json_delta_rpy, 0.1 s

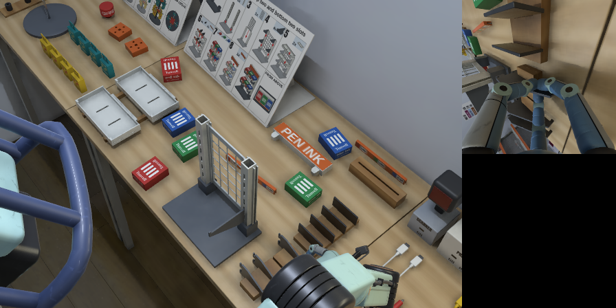R 541 178 875, 0 71 -71, -50 -61 -61, 0, tips 0 -9 145, 5 1 144, -10 5 146. Base. Camera 36 -184 2062, 39 48 -79, 77 -64 -1

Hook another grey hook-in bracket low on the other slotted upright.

{"arm": {"position": {"x": 0.1, "y": 0.3, "z": 3.6}, "thumb": {"thumb_x": 0.0, "thumb_y": -2.1, "thumb_z": 1.1}, "index": {"index_x": 2.1, "index_y": 1.1, "index_z": 1.6}, "middle": {"middle_x": -2.6, "middle_y": 1.7, "middle_z": 1.6}}}
